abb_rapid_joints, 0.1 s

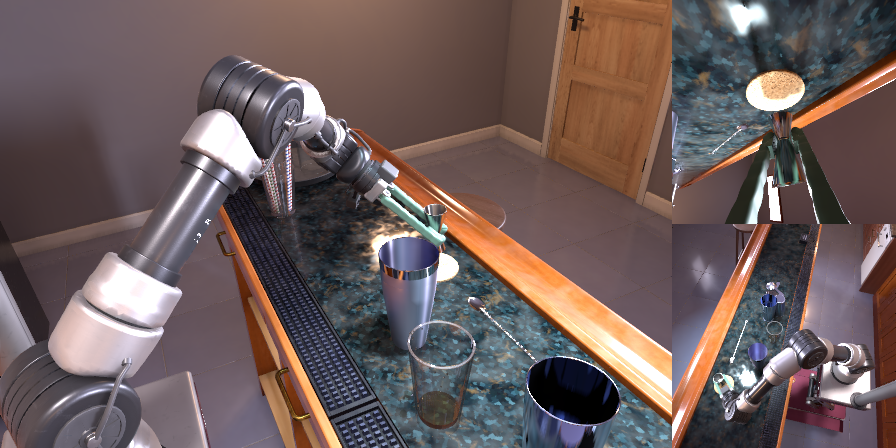R joints -21 45 25 86 -78 69 122, 668 228 85, 59 -48 -64, 63 77 0, 21. Torso joints 331. Camera 199 -488 627, 30 80 -52, 92 -39 -7
MoveAbsJ [-21.5,45.4,24.7,86.2,-77.9,68.7,121.9], vmax, fine, tool0;
g_MoveTo 21.3;
Set_torso [331.0];

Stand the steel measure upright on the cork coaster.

MoveAbsJ [-21.3,47.8,25.1,86.5,-80.0,68.5,124.5], vmax, fine, tool0;
g_MoveTo 0.1;
